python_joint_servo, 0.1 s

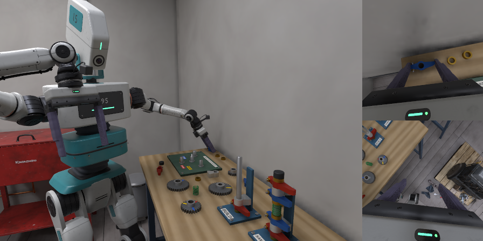R joints 126 53 -96 119 -73 94 -114, 405 -209 303, 24 0 -97, 0 -100 0, 110. L joints 110 134 -121 112 -131 59 47, 214 685 21, 28 41 -87, 83 -56 0, 81. Torso joints 355. Base. Camera 1016 -479 491, -66 73 -20, 74 67 -3
right.servo_j([2.195, 0.921, -1.675, 2.083, -1.271, 1.632, -1.982])
right.gripper.move(0.110)
left.servo_j([1.922, 2.334, -2.113, 1.954, -2.282, 1.023, 0.821])
left.gripper.move(0.081)
torso.move(0.355)
base.move(0.000, 0.000, 0.000)

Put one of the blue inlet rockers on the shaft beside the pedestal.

left.servo_j([1.895, 2.320, -2.040, 2.013, -2.252, 1.093, 0.845])
left.gripper.move(0.071)
